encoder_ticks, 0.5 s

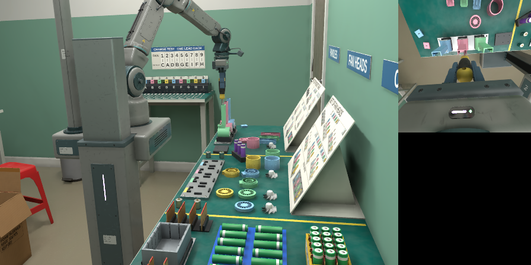R joints 18 30 -22 96 12 56 45, 491 -298 1057, 0 -1 -100, -100 -1 0, 31. Torso joints 582. Base. Camera -1285 -548 1285, 95 20 -24, 20 -98 -4
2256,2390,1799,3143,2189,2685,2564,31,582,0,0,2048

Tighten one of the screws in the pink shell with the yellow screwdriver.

2148,2420,1646,3148,2289,2707,3144,0,582,0,0,2048
